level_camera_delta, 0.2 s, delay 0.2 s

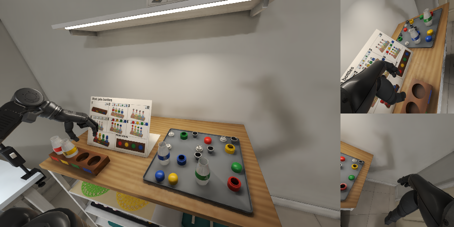R 374 101 112, 0 100 0, 64 0 77, 96, tips 15 -12 123, 21 106 124, 4 106 125, -13 107 122, -28 104 102. L -404 327 430, -1 100 0, -85 0 -52, 52, tips 15 -13 124, 24 -80 126, 6 -80 125, -10 -40 65, -22 -40 58. Base. Camera 509, -4 49 87, 100 7 0

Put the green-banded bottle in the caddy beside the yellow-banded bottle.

R500500500500500500500t500500500 L606498476499528499499t499500500i500500499m500500500r500500501l501501501 B500500500
